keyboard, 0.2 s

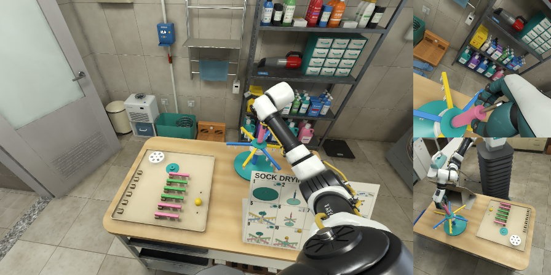R 254 491 632, -1 100 0, 32 0 95, 18, tips 15 30 124, 23 63 125, 6 61 125, -10 41 57, -22 41 51. Base. Head -30 42. Camera 790, 0 67 74, 100 0 0

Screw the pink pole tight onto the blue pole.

> a1 e24 x15
